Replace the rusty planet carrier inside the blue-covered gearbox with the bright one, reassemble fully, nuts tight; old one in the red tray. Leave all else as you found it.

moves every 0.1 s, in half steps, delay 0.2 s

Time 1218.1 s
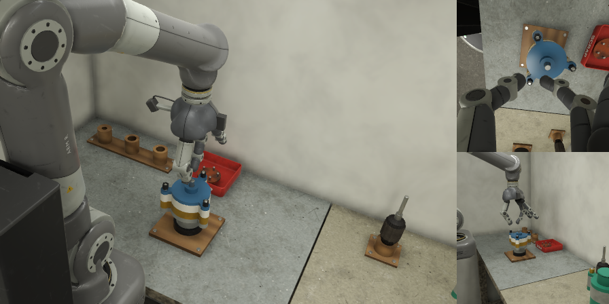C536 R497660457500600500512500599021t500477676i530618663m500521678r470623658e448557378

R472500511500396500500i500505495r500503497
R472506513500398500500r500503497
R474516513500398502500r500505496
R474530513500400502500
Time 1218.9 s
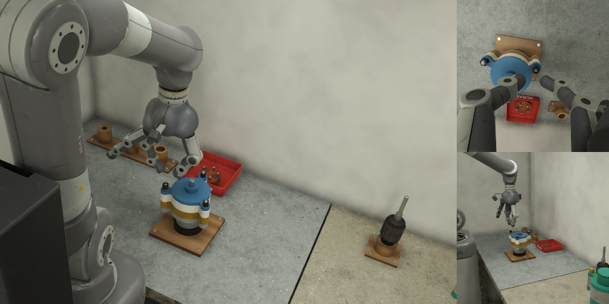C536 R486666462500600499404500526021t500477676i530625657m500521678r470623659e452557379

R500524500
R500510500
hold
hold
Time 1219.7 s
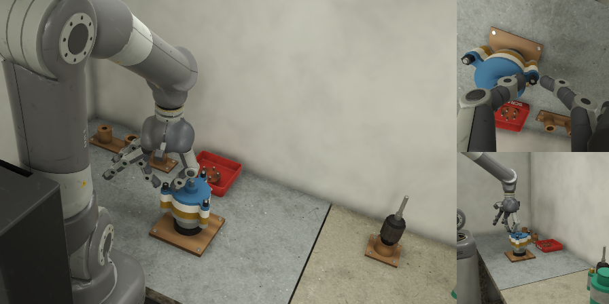C536 R485675462500600500401500514021t500477676i530625657m500521678r470625657e453556383

hold
Rt500502500m500497500
Rt500503500m500496500
Rt500504499m500495499
Rt500505499m500494499
Rt500506498m500493498
Rm500493497
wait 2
R500500502500520500500
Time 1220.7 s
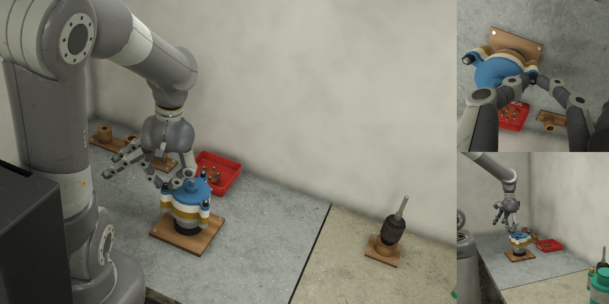C536 R485675462500600500401500515008t500483676i530626655m500515679r470626656e453556383

R500500502500542500500
R500500502500564500500
R500500500500582500500
R500500500500592500500
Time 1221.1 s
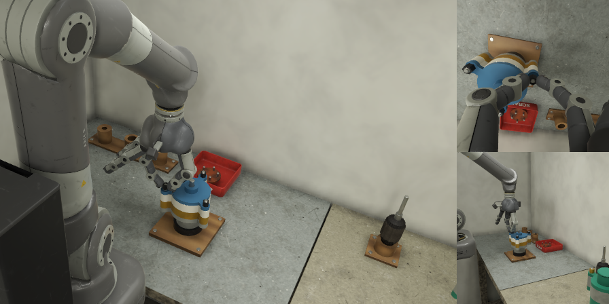C536 R485675462500600500407500536008t500483676i530626655m500515678r470626656e453556383

R500500502500596500500
R500500502500598500500
R500500500500598500500
R500500500500598500500
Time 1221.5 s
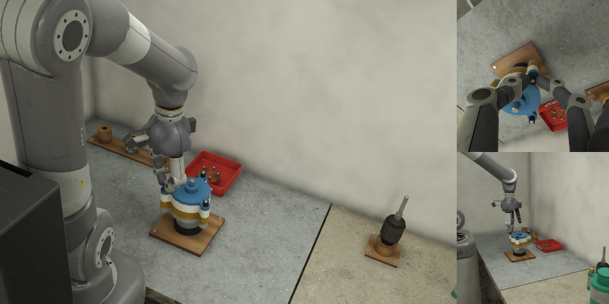C536 R485675462500600500453500588008t500483676i530626655m500515678r470626656e452556384

R500500500500596500500
R502500500500596500500
R502500500500598500500
R500500500500598500500
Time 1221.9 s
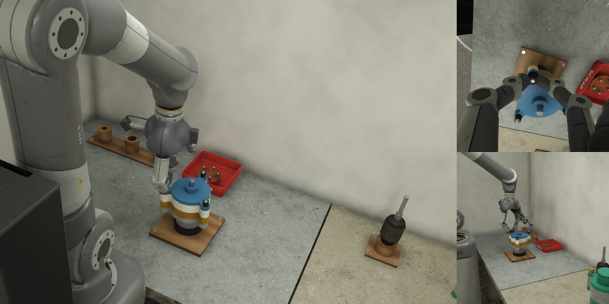C536 R485675462500600500534500594008t500483676i530626655m500515678r470626656e450556385

R500500500500598500500
R500500500500596500500
R502500500500596500500
R502500500500598500500
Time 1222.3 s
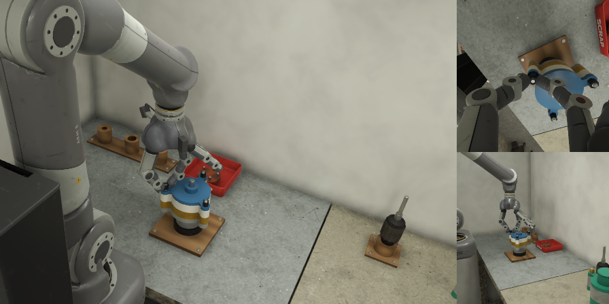C536 R485675462500600500585501553008t500483676i530626655m500515678r470626656e449556385

R500500500500598500500
R500500500500598500500t500500499m500499499
R500500500500598500500
R500500500498596500500t500501498m500498499
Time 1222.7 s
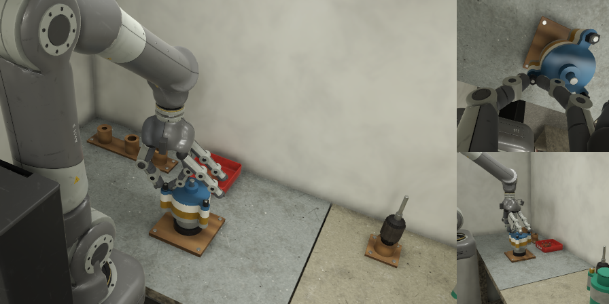C536 R485675463499600500598501481009t500483676i530626655m500515678r470626656e448556386

R500500498498596500500t500502498m500496499
R500500500500598500500t500504498m500495499
R500500500500598498500t500505499m500494499
R500500500500598500500
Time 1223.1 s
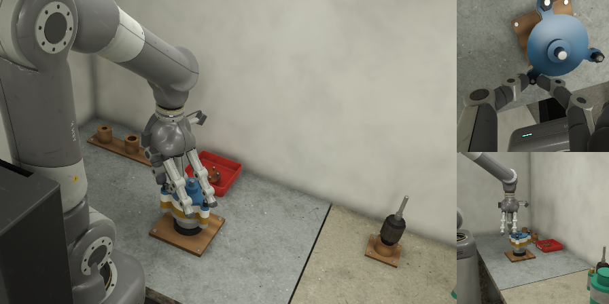C536 R485675462499600500559500419010t500482675i530626655m500516678r470626656e446556387

R500500500500594500500
R500500500500580500500t500501501m500499499
R500500500500562500500m500498498
R500500500500534500500t500502501
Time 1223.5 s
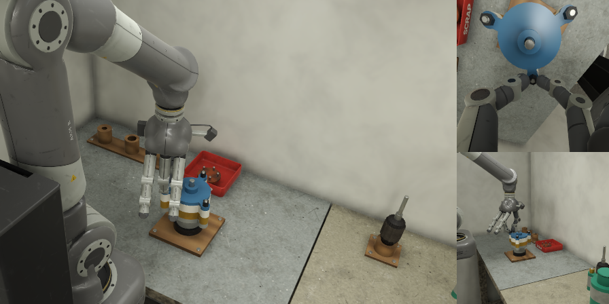C536 R485675462500600500491500400009t500483676i530626655m500515679r470626656e445556387

R500500500500512500500t500503500m500495497
Rt500504499m500494497
Rt500504497m500493497
Rt500500499m500499500
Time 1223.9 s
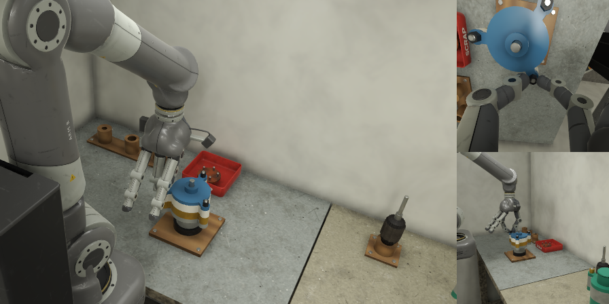C536 R485675462500600500468500405010t500483677i530626655m500516678r470626656e444556387

hold
Rt500499501m500501500
R500500500t500498501m500502500
Rt500497501m500504500
Rt500496500m500505500
Rt500493499i500499501m500505500
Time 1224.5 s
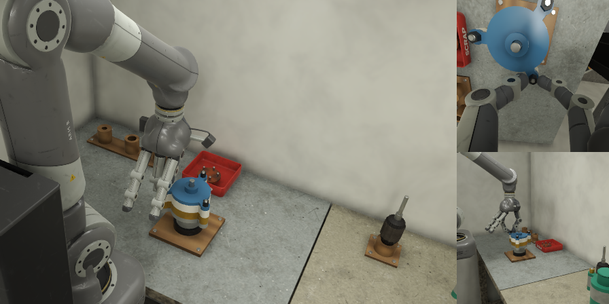C536 R485675462500600500469500405013t500481677i530626655m500517678r470626656e444556387

Rt500495499m500503500r500499501
hold
Ri500499501
R500500500500496500500
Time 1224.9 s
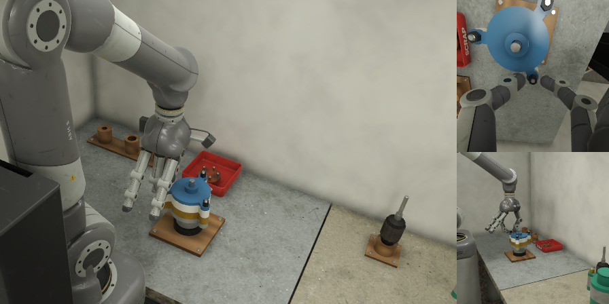C536 R485675462500600500469500405023t500475676i530626656m500522678r470626656e444556387

R500500500500472500500
R500500500500446500500
R500500500500426500500
R500500500500410500500
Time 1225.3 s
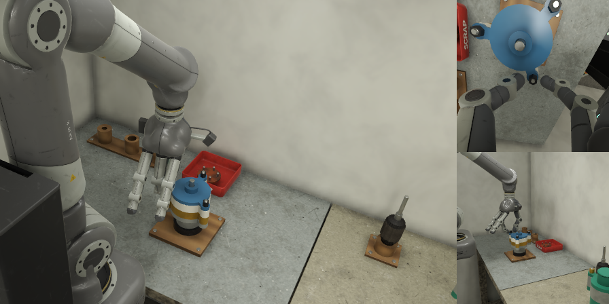C536 R485675462500600500483500401024t500475676i530625657m500522678r470625657e444556387

R500500500500404500500
R500500500500404500500
R500500500500404500500
R500500500500404500500
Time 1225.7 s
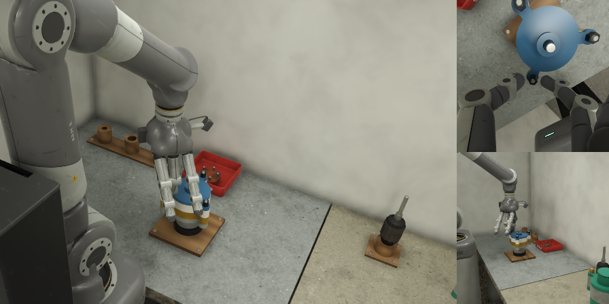C536 R485675462500600500549500413024t500475676i530625657m500522678r470625657e446556387

R500500500500404500500
R500500500500404500500
R500500500500402500500
R500500500500402500500
